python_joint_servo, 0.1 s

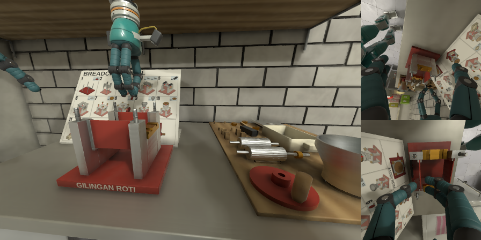R joints 113 31 -82 60 -70 94 77, 533 -22 185, -4 2 -100, -91 42 5, 15, tips 0 -17 145, 12 16 146, -12 16 146. L joints 83 60 -45 79 -72 99 33, 516 204 195, -6 -42 -91, 99 -13 0, 126, tips 0 75 146, 12 -74 147, -12 -74 147. Torso joints 480. Base. Head -20 14. Camera 196 -32 186, 91 -33 -24, -34 -94 0
right.servo_j([1.969, 0.549, -1.425, 1.053, -1.221, 1.646, 1.352])
right.gripper.move(0.015)
right.move_thumb(0.000, -0.017, 0.145)
right.move_index(0.012, 0.016, 0.146)
right.move_middle(-0.012, 0.016, 0.146)
left.servo_j([1.442, 1.056, -0.781, 1.378, -1.258, 1.720, 0.584])
left.gripper.move(0.126)
left.move_thumb(0.000, 0.075, 0.146)
left.move_index(0.012, -0.074, 0.147)
left.move_middle(-0.012, -0.074, 0.147)
torso.move(0.480)
base.move(0.000, 0.000, 0.000)
head.move(-0.349, 0.245)

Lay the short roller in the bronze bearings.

right.servo_j([1.965, 0.568, -1.424, 1.079, -1.222, 1.643, 1.354])
right.gripper.move(0.017)
right.move_thumb(0.000, -0.019, 0.145)
right.move_index(0.012, 0.018, 0.146)
right.move_middle(-0.012, 0.018, 0.146)
left.servo_j([1.443, 1.056, -0.780, 1.380, -1.258, 1.720, 0.585])
left.move_index(0.012, -0.074, 0.146)
left.move_middle(-0.012, -0.073, 0.147)
